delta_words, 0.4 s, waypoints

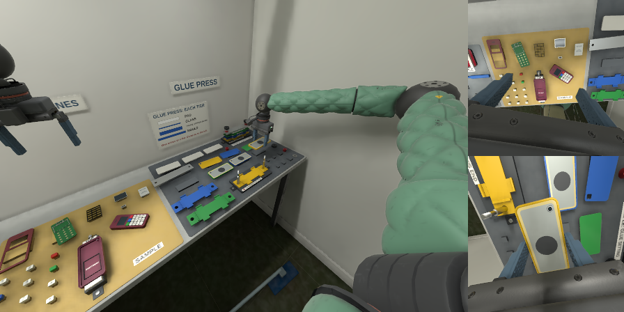R 144 436 739, 0 100 0, -68 -1 73, 62. L -511 229 367, 0 100 0, 92 0 38, 110. Base. Camera 552, 0 59 81, 100 0 0

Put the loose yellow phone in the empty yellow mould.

R left 55 up 7 near 161 cw 3 close 7 L left 1 tipaway 0 B500500500
